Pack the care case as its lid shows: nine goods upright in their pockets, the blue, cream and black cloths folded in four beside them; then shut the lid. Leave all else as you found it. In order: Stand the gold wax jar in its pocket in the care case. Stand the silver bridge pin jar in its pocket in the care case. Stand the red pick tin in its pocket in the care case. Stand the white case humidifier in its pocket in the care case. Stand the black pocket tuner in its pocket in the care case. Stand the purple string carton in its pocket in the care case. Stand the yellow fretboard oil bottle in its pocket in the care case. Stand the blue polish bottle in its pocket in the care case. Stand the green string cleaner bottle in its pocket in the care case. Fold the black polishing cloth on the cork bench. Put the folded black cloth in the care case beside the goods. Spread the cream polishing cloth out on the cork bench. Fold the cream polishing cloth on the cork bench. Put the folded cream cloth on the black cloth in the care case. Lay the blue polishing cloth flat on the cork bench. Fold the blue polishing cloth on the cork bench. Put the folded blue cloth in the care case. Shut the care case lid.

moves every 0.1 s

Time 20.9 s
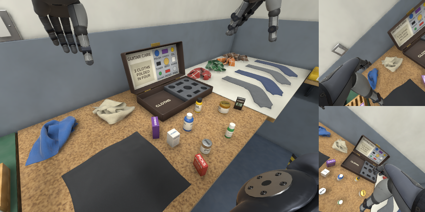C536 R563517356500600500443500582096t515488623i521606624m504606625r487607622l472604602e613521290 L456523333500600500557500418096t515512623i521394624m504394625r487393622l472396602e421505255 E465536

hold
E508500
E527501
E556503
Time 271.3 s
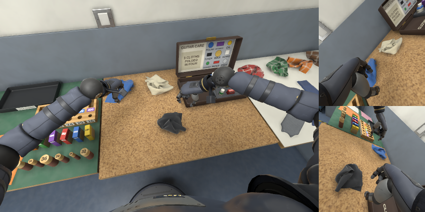C555 R535636349500600500409500540027t515518624i515576625m506544574r490540566l479539559e618577290 L454635358502599510481510402030t515484624i515423625m506456574r490460566l479461560e393597272 E492555

R538495500499517500500 L535497480498505500500i500501500
R538495501500517500500 L535497480498505500500i499500500
R537495500500516500500 L535497481499504500500i499500500
R535497500500514500500 L537501483499504501500i500499500
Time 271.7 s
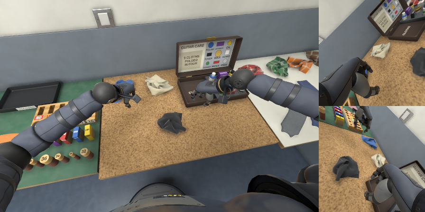C555 R551634349500600500421500562027t515518624i515576625m506544574r490540566l479539559e626571280 L469634350502600508475508403029t515484625i514423625m506456574r490460566l479461560e398600274 E492555

R532499500500512500500 L541506485498504501500i501500500
R531500500500511500500 L544508486498504500500e527509513
R530500500500511500500 L544509487498503500500e528508513
R529500499500511500500 L544508487499503501500
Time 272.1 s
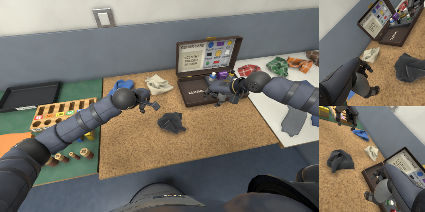C555 R565634349499600500433499574027t515518624i515576625m506544574r490540566l479539559e631566272 L487637343502600505470505405029t515484625i515423625m506456574r490460566l479461560e409604279 E492555

R529500499500511500500 L544508487499504501500t500499500
R530500499500511499500 L544509487498504500500i500501500
R530500500499510499500 L543509487498503500500
R529500500500510500500 L544509486499504500500
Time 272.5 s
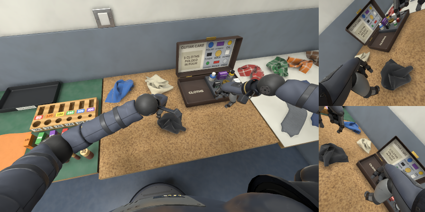C555 R577634349500600500446500584027t515518624i515576625m506544574r490540566l479539559e634561267 L506641338501600503465503406028t515483625i515423625m506456574r490460566l479461560e423608283 E492555

R530501500500511500500 L544509486499504500500e534504506
R530500499500511500500 L544509487499503501500
R528499499500510500500 L542511488499503501500
R520500500500508500500 L533523490
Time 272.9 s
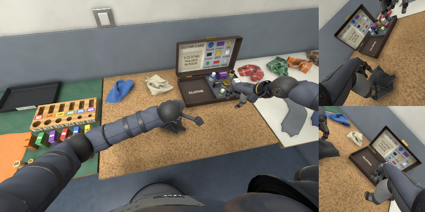C555 R590634349499600500459500591027t515518624i515576625m506544574r490540566l479539559e636556262 L524645332500600501460501408028t515483625i515423625m506456574r490460566l479461560e438610284 E492555

R512501500500506500500 L522534494
R506500501500504499500 L513533497e511507493
R504499501500503499500 L508524498500500499500e506501500
L505512498e502498502
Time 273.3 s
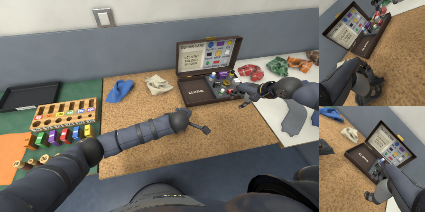C555 R594634349500600500466500594027t515518624i515576625m506544574r490540566l479539559e636555261 L532657330500600500460500409028t515483625i515423625m506456574r490460566l479461560e445612282 E492555

L502504499
hold
hold
hold
hold
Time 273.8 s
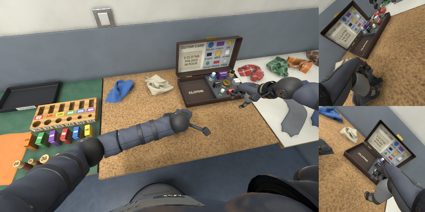C555 R594634349500600500466500594027t515518624i515576625m506544574r490540566l479539559e636555261 L532659330500600500460500409028t515483625i515423625m506456574r490460566l479461560e445612282 E492555

L500505500
L500511500t500499500e499498503
L500518499i500501500e498495506
L498522500e498494506
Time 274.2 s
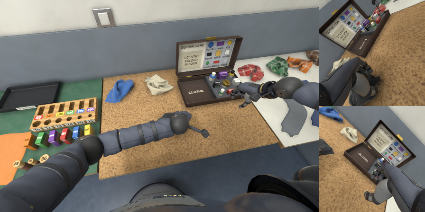C555 R594634349500600500466500594027t515518624i515576625m506544574r490540566l479539559e636555261 L532664330500600500460500409027t515482625i515424625m506456574r490460566l479461560e444611283 E492555

L499521500e500498502
L499515500
L500507499
hold
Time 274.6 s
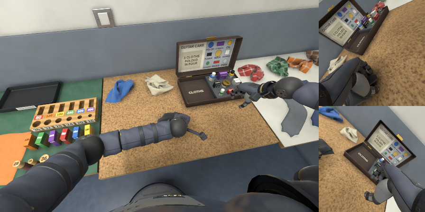C555 R594633349500600500466500594027t515518624i515576625m506544574r490540566l479539559e636555261 L532669330500600500460500409027t515482625i515424625m506456574r490460566l479461560e445611284 E492555

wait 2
Lt500497500i500502500
Lt501488498i501511498m500500498r500500498l500499498
Lt502477494i502521495m500500497r500500497l500500497
Lt502473492i503525493m500500497l501500497
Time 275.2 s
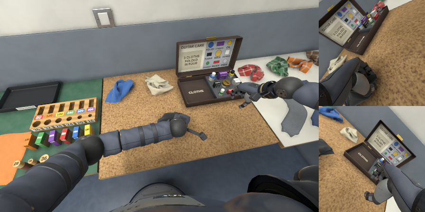C555 R594633349500600500466500594027t515518624i515576625m506544574r490540566l479539559e636555261 L532669330500600500460500409003t516466621i517440622m506456572r490460564l479461558e445611284 E492555

Lt501485496i501514497m500500497r500500497l501500497
L500500500t498514504i497487504m500500502r500500502l500500502
Lt499510504i498491504
Lt500501501i500500501m500500501r500500501l500500501
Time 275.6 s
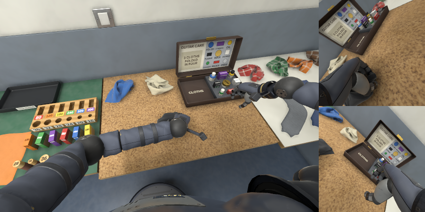C555 R594633349500600500466500594027t515518624i515576625m506544574r490540566l479539559e636555261 L532669330500600500460501409008t515470623i516437624m506456573r490460565l479461559e445611284 E492555

Lt501486496i502514496m500500497r500500497l500499498
Lt502479493i503520492l501500497
Lt501483494i502516494m500500497r500500497l501500498
Lt503477490i504521490m500500497r500500497l500499498
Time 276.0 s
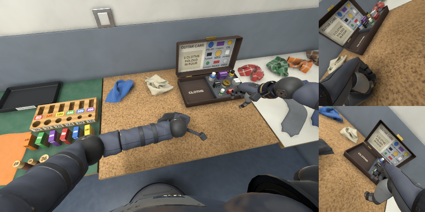C555 R594634349500600500466500594027t515518624i515576625m506544574r490540566l479539559e636555260 L532669330500600500460500409000t516460621i517446622m507456569r490460561l479461556e445611283 E492555

Lm500500497l500500498
Lt503476489i505523488m500500497r500500497l500500498
Lt503475488i505524487m500500497l500499498
Li505525487m500500497r500499498l500499498
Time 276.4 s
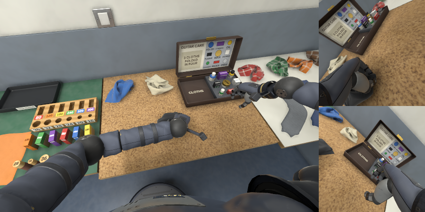C555 R594633349500600500466500594027t515518624i515576625m506544574r490540566l479539559e636555260 L532669330500600500460500409000t516460622i517446623m507456565r491460558l479460553e445611283 E492555

Lt503475488
Lm500499498r499499499l500499499
Lt503474487i505526486r499499499l500499499
hold
Lr500499499
Lt503473487r500499499
hold
Lr500499499
Li505527486
L499496500
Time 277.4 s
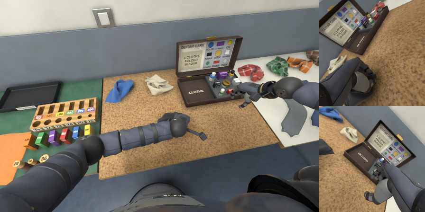C555 R594633349500600500466500594027t515518624i515576625m506544574r490540566l479539559e636555260 L532669330500600500460500409000t516460623i517446624m507455563r490457556l478458551e445611284 E492555

L498489501
L496479502t503471486i505527485
L495471503
L491467504
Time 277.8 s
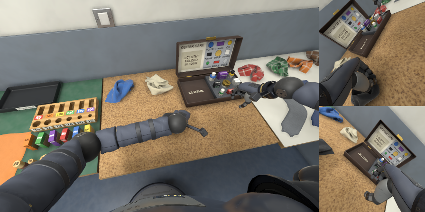C555 R594634349500600500466500594027t515518624i515576625m506544574r490540566l479539559e636555260 L530660331500600501460501409000t516460623i517446624m507455563r490457556l478458551e442609285 E492555

L485468505500499500500i505528485
L480470506500497500500e482488509
L478471506499496500500
L478471507499497500500i505528484
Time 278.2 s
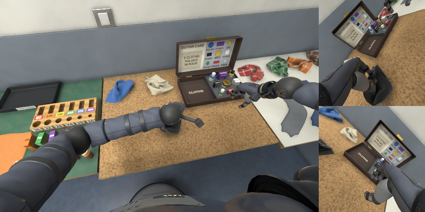C555 R594634349500600500466500594027t515518624i515576625m506544574r490540566l479539559e636555260 L522647333501600500463500407000t516460623i517446624m507455563r490457556l478458551e435605289 E492555

L478472507500497501500t503470485
L477474506500496501500
L475477506500496500500
L471483507500496500500i505529484
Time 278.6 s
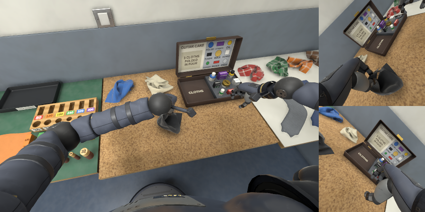C555 R594634349500600500466500594027t515518624i515576625m506544574r490540566l479539559e636555261 L512636336500600501468501405000t516460623i517446624m507455563r490457556l478458551e427601290 E492555

L467489507500495500500
L465493507500495500500e474493496
L464495507500495500500
L465494508500494500500
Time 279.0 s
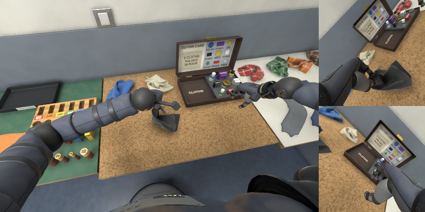C555 R594634349500600500466500594027t515518624i515576625m506544574r490540566l479539559e636555260 L497633340501600501476501403000t516460623i517447625m507455563r490457556l478458551e416599288 E492555

L465494507499494500500
L469495506499495501500
L475496505500497501500
L485497504500498500500
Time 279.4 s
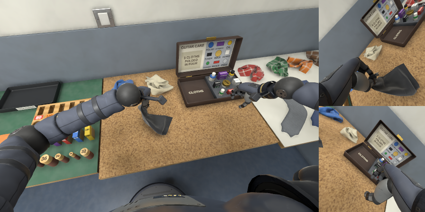C555 R594634349500600500466500594027t515518624i515576625m506544574r490540566l479539559e636555261 L485631342500600500482500402000t516460623i517447625m507455563r490457556l478458551e408597285 E492555

L493499502
L499500500
hold
hold
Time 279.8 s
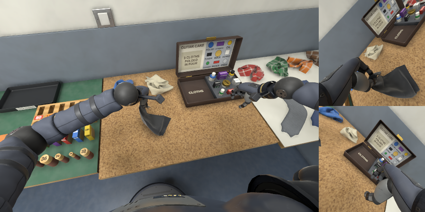C555 R594634349500600500466500594027t515518624i515576625m506544574r490540566l479539559e636555260 L484631342500600500482500402000t516460623i517447625m507455563r490457556l478458551e407597284 E492555

hold
hold
hold
hold
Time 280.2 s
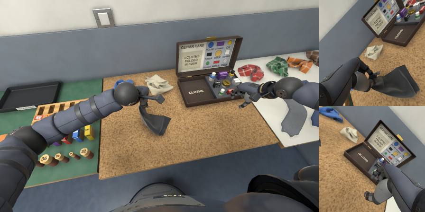C555 R594634349500600500466500594027t515518624i515576625m506544574r490540566l479539559e636555261 L484631342500600500482500402000t516460623i517447625m507455563r490457556l478458551e407597285 E492555

R491501497 L498500500
R480502494500501500500t500501500i500499500 L495501499
R468503491500502500500t500500501 L491503499500499500500
R460503490500502500500 L488503499
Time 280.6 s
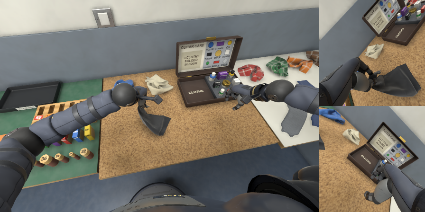C555 R584635346500600500468500595027t515518624i515576625m506544574r490540566l479539559e636556262 L482632342500600500483500401000t516460623i517447625m507455563r490457556l478458551e405597284 E492555

R455504489500502500500 L487503499500499500500
R455504488500503500500 L488503498500499500500
R456504488500503500500e492519517 L488504498500499500500e490497494
R456504488500503500500t500501499e490521519 L488504499500499500500
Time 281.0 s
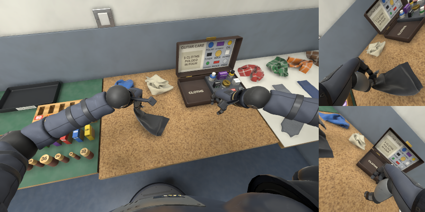C555 R565637341500600500472500596027t515518625i515576625m506544574r490540566l479539559e633564268 L476633342500600500485500401000t516460623i517447625m507455563r490457556l478458551e401596281 E492555

R455504489 L487503499500498500500
R455504488499502500500i500499500 L488504499
R456504488500502500500 L488503499
R456504488500503500500 L488503499500499500500
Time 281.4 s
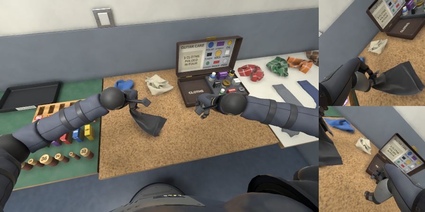C555 R546638337500600500475500597025t515519624i515575625m506544574r490540566l479539559e627576277 L471635341500600500486500401000t516460623i517447625m507455563r490457556l478458551e397596278 E492555

R456505488t500505500i500495500m500500499r500500499l500500499 L488503499
R456506488500502500500t500499500i499500500m499500500r499500500l501500500e470530524 L488504499500499500500
R457510489500503500500t500504500i500496500m500500499r500500499 L486506498500499500500
R458514490500505500500t500499500i500501500m500500501r500500501l500500501 L484508498500499500500
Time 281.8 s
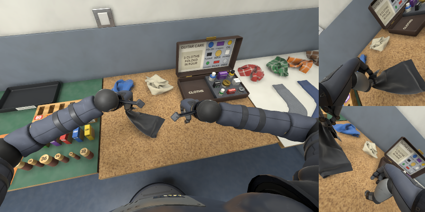C555 R528641332500600500479500598022t515521624i515572625m506544574r490540566l479539559e614589286 L466637341500600500488500401000t516460623i517447625m507455563r490457556l478458551e394595274 E492555

R460518490500505500500 L482509499500498500500
R461521489500505500500 L482510499
R461522490500506500500e459528508 L482511498500498500500
R462521490500506500500e459525507 L483511498
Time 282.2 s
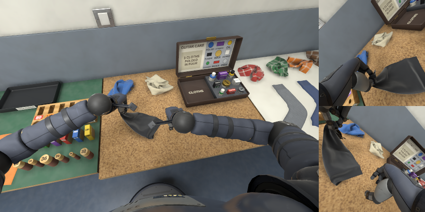C555 R511650328500600500488500599023t515520624i515574625m506544575r490540567l478539560e597603291 L458641340500600500490500400000t516460623i517447625m507455563r490457556l478458551e389595270 E492555

R469517492500505500500r500500499 L485509499
R477512494500503500500 L489506499500499500500
R488506497 L495502499
R497502499
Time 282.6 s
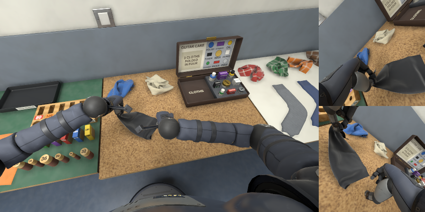C555 R503655326500600500491500600023t515520624i515574625m506544575r490540566l478539560e586609292 L454644340500600500491500400000t516460623i517447625m507455563r490457556l478458551e387595266 E492555

hold
hold
hold
hold
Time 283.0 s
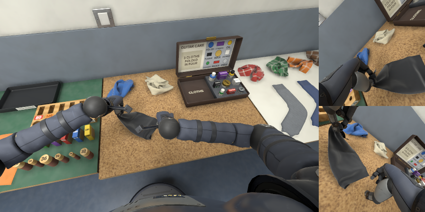C555 R503655326500600500491500600023t515520624i515574625m506544575r490540566l478539560e586609292 L454643340500600500491500400000t516460623i517447625m507455563r490457556l478458551e387595266 E492555

hold
hold
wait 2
R495502498500502500500
R488505495500504500500t500504499i500495499m500500499l500500499
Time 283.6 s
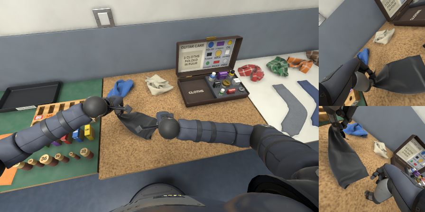C555 R502655326500600500492500600023t515520624i515574625m506544575r490540566l478539560e585610292 L454643340500600500491500400000t516460623i517447625m507455563r490457556l478458551e387595266 E492555

R481509490500505500500t500502500i500498500
R476510488500506500500t500506499i500494499
R475511488500506500500t500501501i500500501m500500501l501500500
R475513488500506500500t500504500i500495499m500500499e470511496
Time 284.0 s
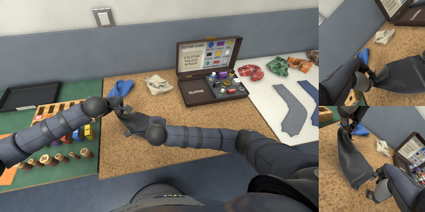C555 R493659321500600500501500600017t515525624i515569625m506543574r490540566l478539559e574615290 L454643340500600500491500400000t516460623i517447625m507455563r490457556l478458551e387595266 E492555

R480517490500505500500t500499501i500501501m500500501e476509495 L500500500
R486521493i500501500e483508494
R491521495500501500500m500500501e490506494
R495516497t500499500
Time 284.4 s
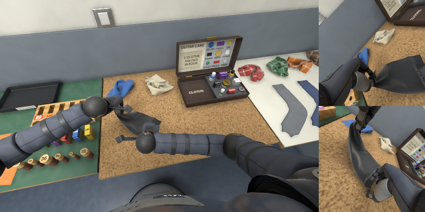C555 R486667318500600499506501600018t515524624i516570625m506543574r490540566l479539559e566619288 L454643340500600500491500400000t516460623i517447625m507455563r490457556l478458551e387595266 E492555

R498508499
hold
R500503499
hold
Rt500502500i500498500
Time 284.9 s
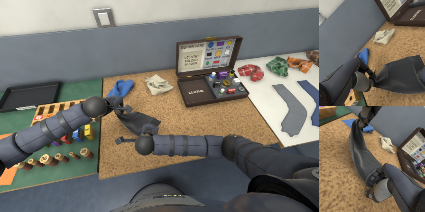C555 R486669318500600500506500600018t515524624i515570625m506543574r490540566l479539559e566619287 L454643340500600500491500400000t516460623i517447625m507455563r490457556l478458551e387595266 E492555

Rt500506499i500496499m500500499
Rt500502500i500499500m500501500
Rt501506499i501495499m500500499
Rt500499501i500500501m500500501
Rt500504499i500497500m500499500
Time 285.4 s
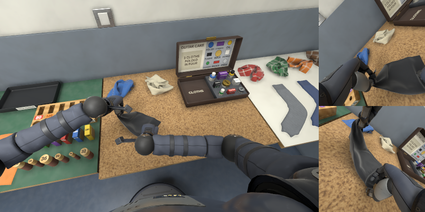C555 R486669318499600501506499600012t515528624i515568625m506543574r490540566l479539559e566619287 L454643340500600500491500400000t516460623i517447625m507455563r490457556l478458551e387595266 E492555

R501502499t501511497i501490498m500500497r500501498l500500498
Rt499500500i500499500m500501500r500500501l500500501
Rt500505499i501494499m500501500r500500499l500500499
Rt501511497i502489497m500500498r500500497l500501498
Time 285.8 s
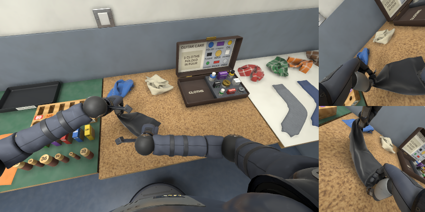C555 R486669318500600500506500600004t515534623i516562624m506544573r490540565l479539559e566619287 L454643340500600500491500400000t516460623i517447625m507455563r490457556l478458551e387595266 E492555

Rt502519493i503483494r500500497l501500497
Rt503523491i504478491m500500497r500500497l501500497
Rt502516494i502485494m500500497r500500497l501501498
Rt503521490i504480491m500500497l500500498
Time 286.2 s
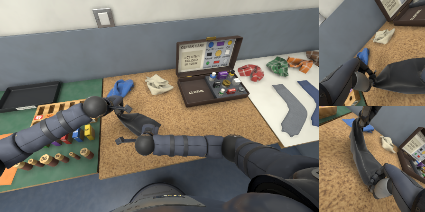C555 R486669318500600500506500600000t516541622i516556623m507544569r490540561l479540555e566619287 L454643340500600500491500400000t516460623i517447625m507455563r490457556l478458551e387595266 E492555

Rt503521490m500500497r500500497l500500498
Rt503524489i504477489m500500497l500500498
Ri505476489m500500497r500501497l500501498
Rt504525488i505476488m500500497l500501498
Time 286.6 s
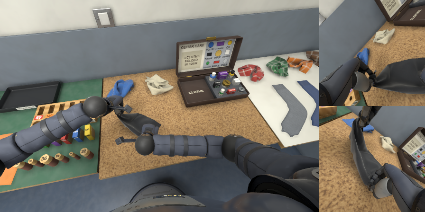C555 R486669318500600500506500600000t515541622i516556623m507544565r490541558l479540552e566619287 L454643340500600500491500400000t516460623i517447625m507455563r490457556l478458551e387595266 E492555

Rt504526487i505475487
Rm500501498r499501499l500501499
hold
Rr499501499
Rr500502499
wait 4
R504496502500499500500 L500498501
